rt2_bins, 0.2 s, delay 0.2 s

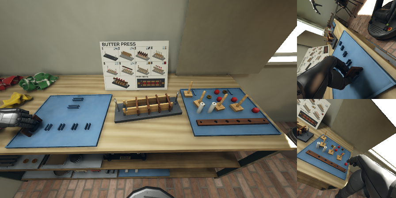R 368 -433 260, 0 0 -100, 100 0 0, 96, tips 15 -12 123, 21 106 124, 4 106 125, -13 107 122, -28 104 102. L 372 601 50, 42 5 -91, -11 99 0, 4, tips 15 -36 125, 24 -55 126, 6 -54 126, -10 -40 65, -21 -39 59. Base. Head 6 37. Camera 152 9 497, 69 8 -72, 10 -99 -1

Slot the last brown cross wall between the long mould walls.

0 128 128 128 128 128 128 0 128 128 128 128 128 128 128 128 128 128 128 128 128 128 128 128 128 137 128 128 128 255 128 129 129 128 129 127 128 129 128 128 128 127 128 127 127 128 128 128 128 128
